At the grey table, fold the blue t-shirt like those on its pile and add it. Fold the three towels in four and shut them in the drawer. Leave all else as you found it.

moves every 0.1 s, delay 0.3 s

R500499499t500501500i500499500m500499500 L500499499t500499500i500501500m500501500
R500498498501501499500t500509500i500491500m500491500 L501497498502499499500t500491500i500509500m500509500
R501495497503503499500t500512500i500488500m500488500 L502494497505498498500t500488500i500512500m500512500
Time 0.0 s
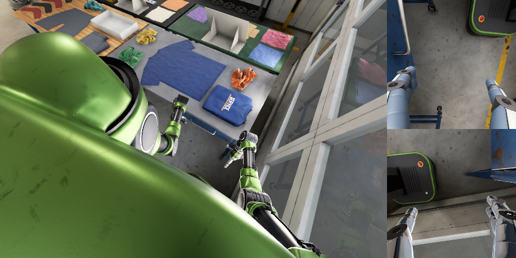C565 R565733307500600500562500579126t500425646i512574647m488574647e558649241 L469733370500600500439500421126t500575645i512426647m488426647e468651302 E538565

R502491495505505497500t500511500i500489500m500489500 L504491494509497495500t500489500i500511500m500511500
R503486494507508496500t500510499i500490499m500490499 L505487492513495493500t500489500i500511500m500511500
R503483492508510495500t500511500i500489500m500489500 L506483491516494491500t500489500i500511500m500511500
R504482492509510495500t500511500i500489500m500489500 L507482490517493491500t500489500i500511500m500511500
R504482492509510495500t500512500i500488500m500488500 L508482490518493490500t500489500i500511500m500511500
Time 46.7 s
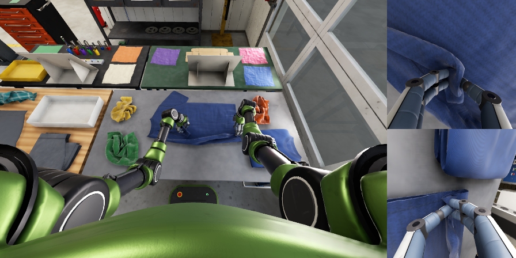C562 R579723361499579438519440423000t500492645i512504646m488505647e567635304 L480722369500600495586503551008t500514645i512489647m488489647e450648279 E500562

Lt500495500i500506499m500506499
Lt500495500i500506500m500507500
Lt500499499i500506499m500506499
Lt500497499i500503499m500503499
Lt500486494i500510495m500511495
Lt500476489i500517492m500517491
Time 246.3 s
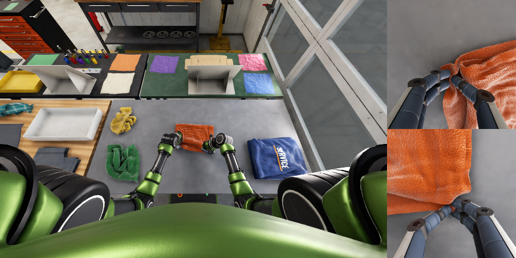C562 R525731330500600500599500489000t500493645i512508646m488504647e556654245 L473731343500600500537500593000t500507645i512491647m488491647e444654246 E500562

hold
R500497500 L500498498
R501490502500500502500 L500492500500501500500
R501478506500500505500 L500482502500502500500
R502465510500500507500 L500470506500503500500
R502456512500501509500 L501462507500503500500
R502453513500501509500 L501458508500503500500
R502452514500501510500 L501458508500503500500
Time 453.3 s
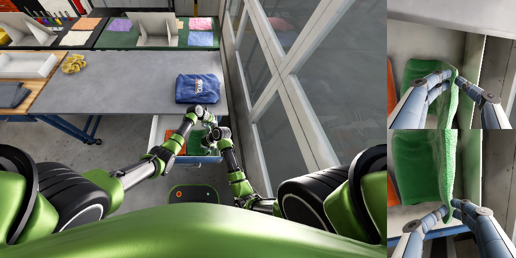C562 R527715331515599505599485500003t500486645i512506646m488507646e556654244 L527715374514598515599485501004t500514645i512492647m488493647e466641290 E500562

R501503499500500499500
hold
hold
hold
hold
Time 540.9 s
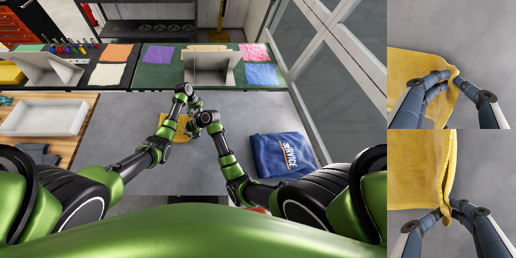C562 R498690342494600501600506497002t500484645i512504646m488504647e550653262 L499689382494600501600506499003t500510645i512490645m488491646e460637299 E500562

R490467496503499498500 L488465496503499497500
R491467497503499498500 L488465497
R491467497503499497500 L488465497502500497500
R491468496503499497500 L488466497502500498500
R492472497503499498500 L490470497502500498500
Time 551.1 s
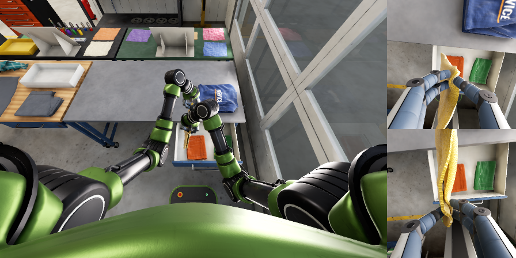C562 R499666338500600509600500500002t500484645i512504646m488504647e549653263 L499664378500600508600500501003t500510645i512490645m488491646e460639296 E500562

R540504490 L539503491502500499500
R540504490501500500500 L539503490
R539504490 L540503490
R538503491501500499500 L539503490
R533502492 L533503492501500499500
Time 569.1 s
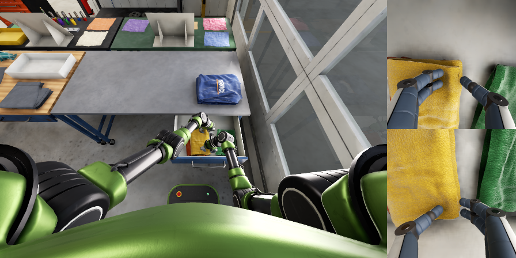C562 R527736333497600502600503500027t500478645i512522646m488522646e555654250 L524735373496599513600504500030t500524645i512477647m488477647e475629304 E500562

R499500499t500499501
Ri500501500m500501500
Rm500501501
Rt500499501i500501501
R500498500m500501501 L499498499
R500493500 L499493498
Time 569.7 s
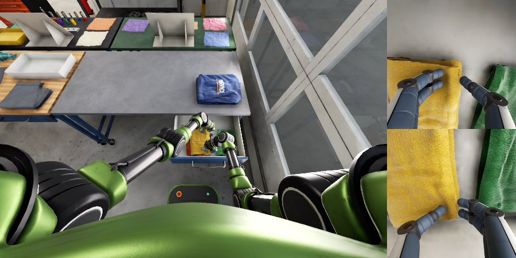C562 R527736333497600502600503500023t500480645i512520646m488520646e555654250 L524736373496599513600504500030t500524645i512477647m488477647e476628305 E500562

R500485500 L499485498
R499475499m500499500 L499475498
R499467498i500499500 L499466497501500500500
R500463496501500500500t500496500i500502500m500502500 L496462496
R500464494 L493460495501500499500
R500468491502500500500t500497500 L489461494501500499500
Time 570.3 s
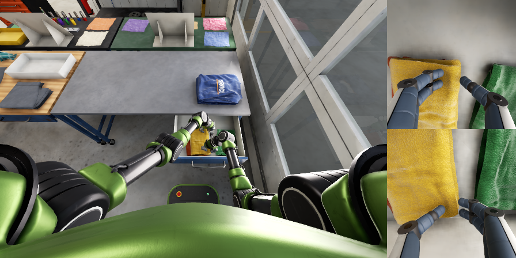C562 R527731333497600502600503500024t500480645i512521647m488521647e555654248 L524730373496599513600504500030t500524645i512477647m488477647e471636297 E500562

R500472488503500499500 L486462492502500498500
R500474485504500499500 L484463491
R500475484504500498500 L483463490502500499500
R500476483504500498500 L482463491502500499500
R500478482504500498500 L480465491502500499500
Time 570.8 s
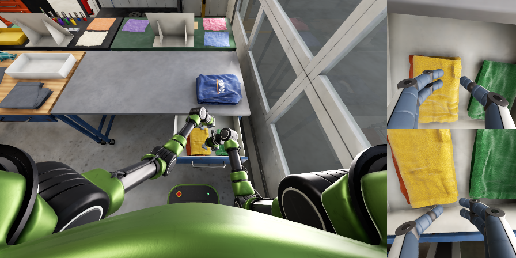C562 R527717330497600505600503500029t500476645i512522647m488523647e556654241 L521714371498599515600502500030t500524645i512477647m488477647e464644286 E500562

R500483479504500499500 L476470491502500499500
R500488476505500499500 L471475491502500499500
R500494472505500500500 L466480491503500500500
R500497470505500500500 L464483492504500500500
R500499469505500500500 L462485492504500500500
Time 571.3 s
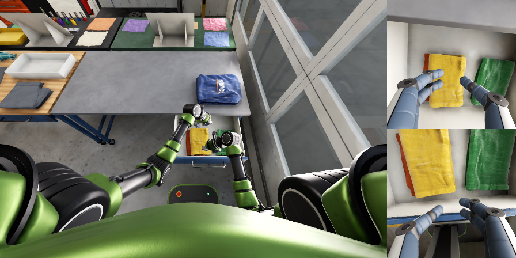C562 R528708323499599511600501500030t500476645i512523647m488523647e558652230 L512700368500598519600500500030t500524645i512477647m488477647e458648278 E500562

R500499469505500500500 L462486492504500500500
R499500470505500500500 L462486492504500500500
R500500470505500500500 L462486492504500500500
R500500470505500500500 L462486492504500500500
R500501471505500500500 L462487492504500501500
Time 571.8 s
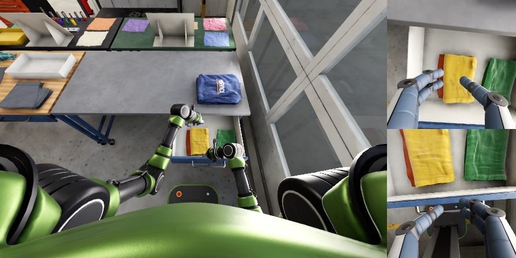C562 R528707311500598518600500500030t500476645i512523647m488523647e561648215 L497693365500597524600499500030t500524645i512477647m488477647e452651269 E500562

R500504473505500500500 L462488491504500501500
R499508476505500500500 L462489491504500501500
R500511479505500500500 L461491490505500500500
R500514482504500500500 L461492490506500500500
R500516484504501500500 L461494489506500500500
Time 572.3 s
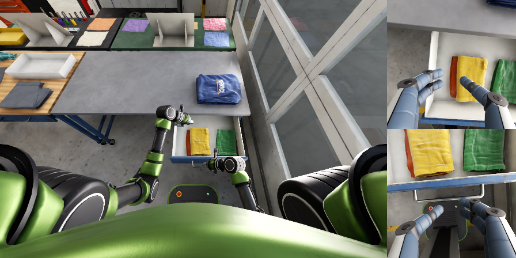C562 R528708300500597525600500500030t500476645i512523647m488523647e567641202 L481688362500595530600500500030t500524645i512477647m488477647e447653262 E500562

R499518485504500500500 L461494489506500500500
R500519485504500500500 L461494489506500501500
R500521486504500500500 L462495490506500501500
R500527490 L466496493
R500533493 L471498495503499500500
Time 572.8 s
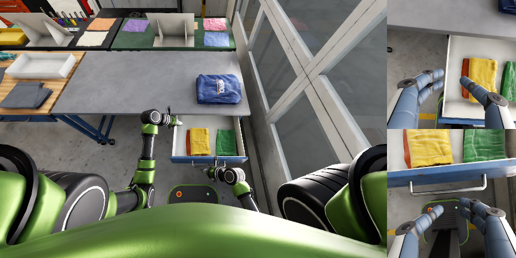C562 R528714293500595531600500500030t500476645i512523647m488523647e574637197 L464685358501593538600499500030t500524645i512477647m488477647e445654252 E500562

R500538497501500500500 L477498498
R499539499 L480499499
R499534499 L485500499
R500526500 L489500499
R500515499 L493500500
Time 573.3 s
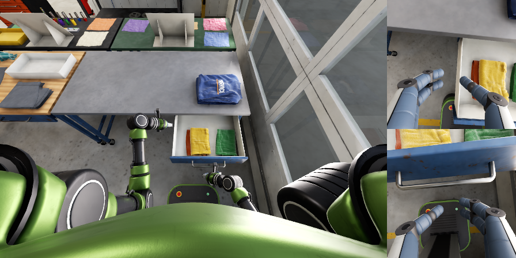C562 R528727290500594534600500500030t500476645i512523647m488523647e577638200 L452683356500590543600499500030t500524645i512477647m488477647e445654249 E500562

hold
hold
L500499499
hold
hold
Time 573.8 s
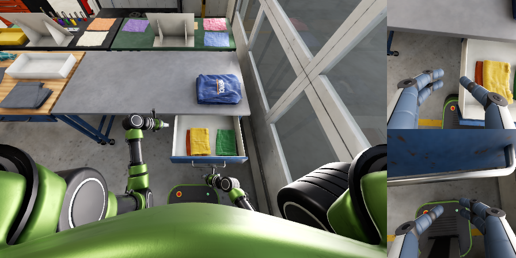C562 R528736290500594534600500500030t500476645i512523647m488523647e576640203 L448683356500590543600500500030t500524645i512477647m488477647e445654250 E500562

hold
hold
L500500500
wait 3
R500502505
R499504511501500500500
R498507519503500500500
R497508525504500499500
R497506530505500499500
R498503532505500500500
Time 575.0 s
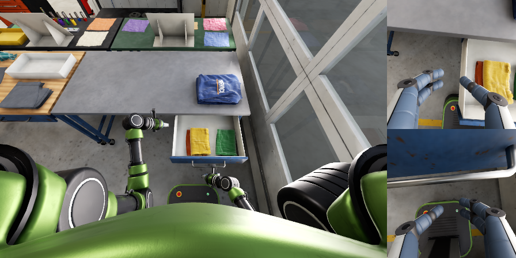C562 R528737292500594535600500500030t500476645i512523647m488523647e573641204 L448683356500590543600500500030t500524645i512477647m488477647e445654250 E500562

R499501533505500500500
R499500534505500500500
R498499538505499500500i500501500
R498499539505499500500
R498499539505499500500
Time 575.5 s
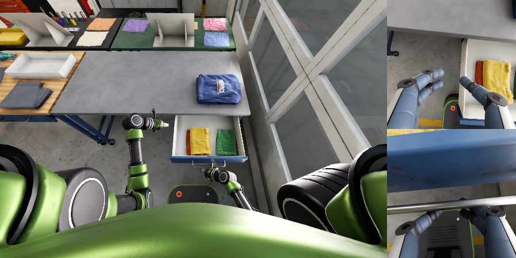C562 R527739304500591541600500499029t500476645i512522646m488523647e568645211 L448683356500590543600500500030t500524645i512477647m488477647e445654250 E500562

R499498539505499500500
R499498538505499500500
R498498538505499500500
R498498538505498499500i500498500
R498498538505498499500
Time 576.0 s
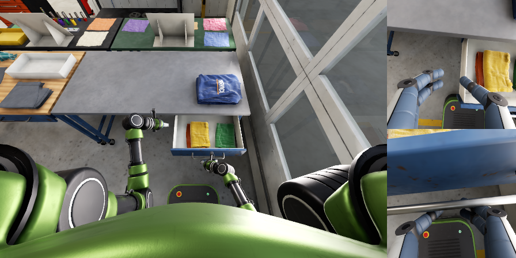C562 R526739318500588547600500499030t500476645i512524647m488523647e563649219 L448683356500590543600500500030t500524645i512477647m488477647e445654250 E500562

R498498538505498499500
R498498538504499500500i500496500
R499498539504499500500 L500500500
R499497539504499499500i500495500
R499497539504498499500
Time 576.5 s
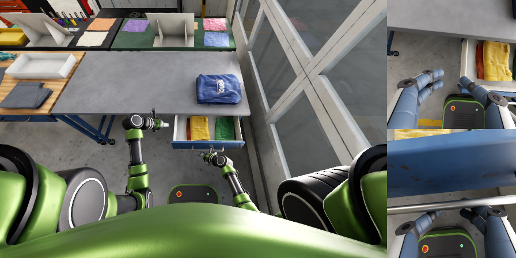C562 R526739332500584554600500499031t500476645i512525647m488523647e559652229 L448683356500590543600500500030t500524645i512477647m488477647e445654250 E500562

R499497538503498499500i500495499
R499497538503498499500
R499497538503499499500i500494499
R499497539504499499500
R499497539504499499500
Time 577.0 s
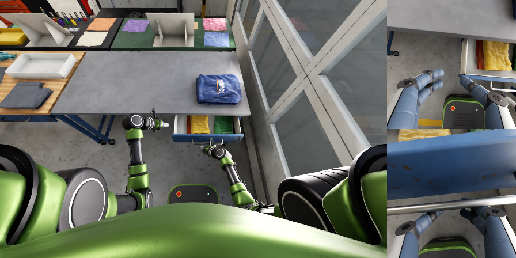C562 R526739347500582558600500499031t500476645i512524647m488523647e557654241 L448683356500590543600500500030t500524645i512477647m488477647e445654250 E500562

R499497538504498499500i500495499
R498497538503498499500
R499496538503498499500
R499496539503498500500
R499496539504499499500
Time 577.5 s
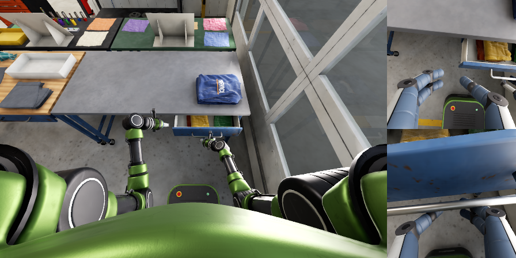C562 R526740361501578562600500498030t500476645i512523647m488523647e555654253 L448683356500590543600500500030t500524645i512477647m488477647e445654250 E500562

R499496538504499499500
R499496533
R499496526502498499500
R499496517i500497500
hold
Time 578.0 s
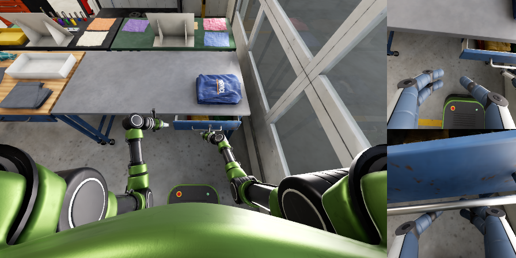C562 R526740375501575566600500498029t500476645i512522646m488523647e553652266 L448683356500590543600500500030t500524645i512477647m488477647e445654249 E500562

hold
R498496504i500498500
hold
hold
R498496505i500498499
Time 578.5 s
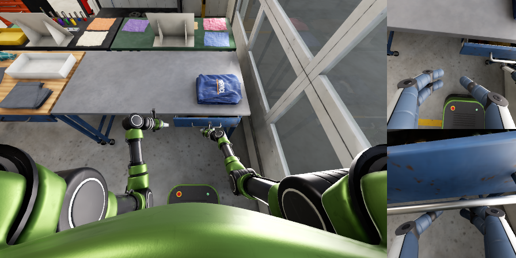C562 R526740380500574567600501499029t500476645i512522647m488523647e553652270 L448683355500590543600500500030t500524645i512477647m488477647e445654249 E500562

R498496507
R498495509
R498495511
R498495511
R498495511501498499500
R499495511
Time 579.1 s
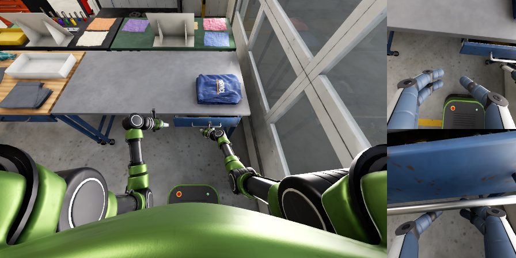C562 R526740381500574567600501499030t500476645i512523646m488523647e552651272 L448683355500590543600500500030t500524645i512477647m488477647e445654249 E500562

R498495511
R498494511
R498494511i500497500
R498494511
R498494511
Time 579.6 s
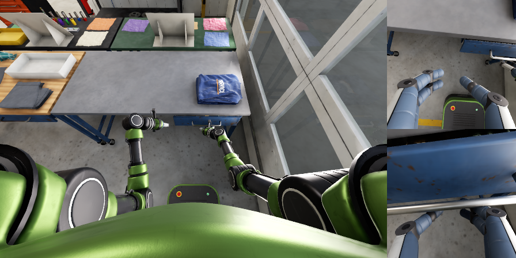C562 R526740384500574567600501499030t500476645i512523646m488523647e552650275 L448683355500590543600500500030t500524645i512477647m488477647e445654249 E500562

R498494511
R498494511501498498500
R498494511
R498494511i500495499
R498494512
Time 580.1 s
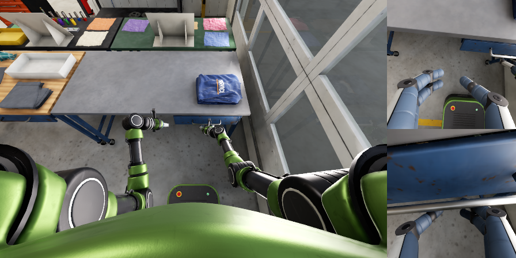C562 R526739386500574567600501499030t500476645i512524647m488523647e552649278 L448683355500590543600500500030t500524645i512477647m488477647e445654249 E500562

R498493512
R497493512
R497493511i500495499
R497494509i500495499
hold
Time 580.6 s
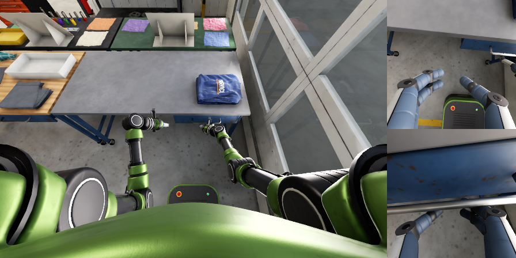C562 R525739389499574568600501500030t500476645i512523647m488523647e551648282 L448683355500590543600500500030t500524645i512477647m488477647e444654249 E500562

hold
hold
hold
R498494501t500491500i500505500m500509500 Lt500509500i500491500m500491500
R499494495t500483500i500516500m500517500 L499499498t500517500i500483500m500483500
R499494486t500476500i500525500m500524500 Lt500524500i500475500m500475500
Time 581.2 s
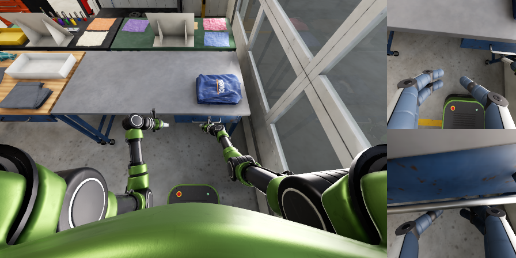C562 R525739390500574568600501499030t500476645i512523646m488523647e551647283 L448683355500590543600500500030t500524645i512477647m488477647e445654249 E500562

R500495478500498498500t500473500i500535499m500527500 L498499496500501500500t500527500i500472500m500472500
R500496471t500479500i500538496m500522500 L498499496t500521500i500479500m500479500
R501498468i500521497 L498499496
R502496469499499499500i500504499m500506499 L498499497500500501500i500495499
R503494470498499499500i500494502 L497500497
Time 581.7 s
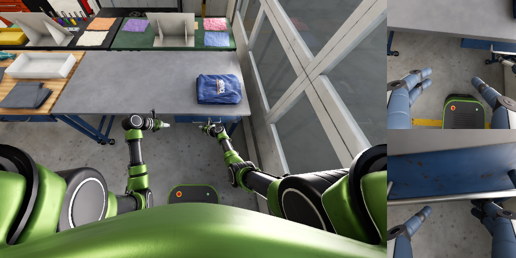C562 R525738384500573568600499501091t500446646i512556647m488552647e552650274 L448683355501591542600500500090t500554646i512447647m488447647e445654248 E500562

R505490471i500493502 L497500497
R506488472498500500500 L497499496
R507486472497500500500 L497499496
R507485473 L497499496
R507485473497500500500 L497499496
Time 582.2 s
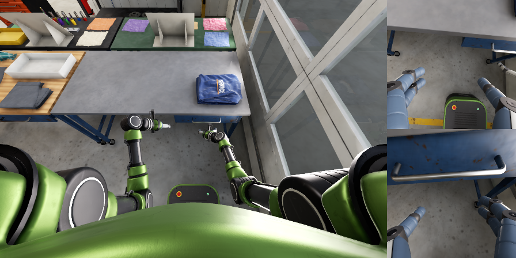C562 R527735372500575566600498502100t500441646i512559646m488558646e554654259 L446683354500591542600500500099t500559646i512442646m488443647e445654248 E500562

R507486474 L497499496
R507485474497500500500 L497499496
R507484475497500500500 L496499496
R508481477497500500500 L496499496
R509480478497500500500 L497500496
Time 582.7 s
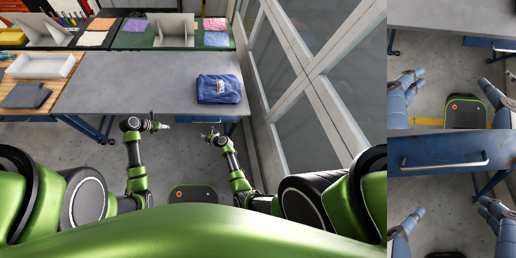C562 R530729361500577563600499502100t500441646i512558647m488558646e556654246 L445683352500591542600500500100t500559646i512442646m488443647e445654247 E500562

R509479479497500500500 L497500496
R509478480496501500500 L497499496
R509478481496501500500 L497499496
R510477481496500500500 L497499496
R510478481496500500500 L497500496
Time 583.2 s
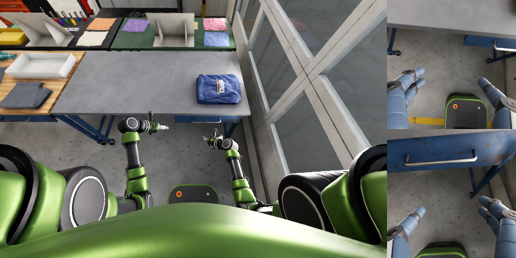C562 R533721352500580559600499502100t500441646i512558647m488558646e556653236 L443683351500591542600500500100t500559646i512442646m488443647e445654246 E500562

R509478482496500500500 L497500496
R508481484 L498499496
R506485487498500499500 L498499497
R504491492
R502496496499500500500
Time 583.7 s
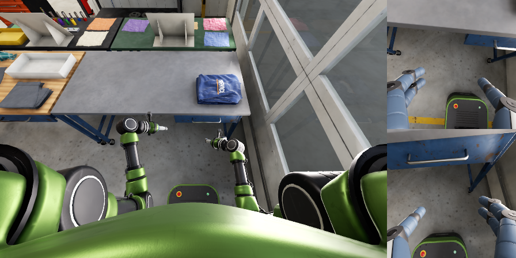C562 R537712344500584555600499502100t500441646i512558647m488558646e555652229 L442683350500591542600500500100t500559646i512442646m488443647e446654245 E500562

hold
R500499499
hold
hold
hold
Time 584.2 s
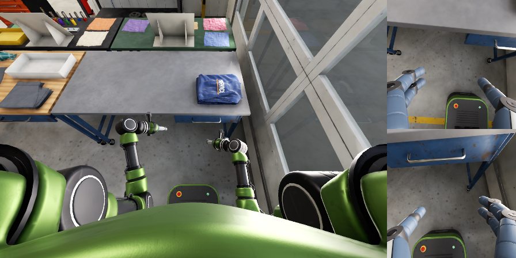C562 R538710342500585553600499502100t500441646i512558647m488558646e555652227 L442683350500591542600500500100t500559646i512442646m488443647e446654245 E500562

hold
hold
hold
hold
hold
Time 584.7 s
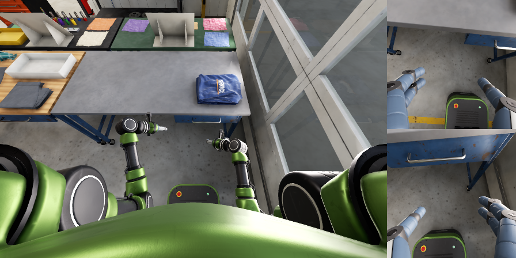C562 R538710342500585553600499502100t500441646i512558647m488558646e555652227 L442683350500591542600500500100t500559646i512442646m488443647e446654245 E500562

hold
hold
hold
hold
hold
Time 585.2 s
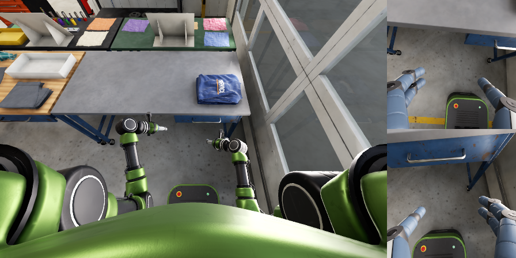C562 R538710342500585553600499502100t500441646i512558647m488558646e555652227 L442683350500591542600500500100t500559646i512442646m488443647e446654245 E500562

done
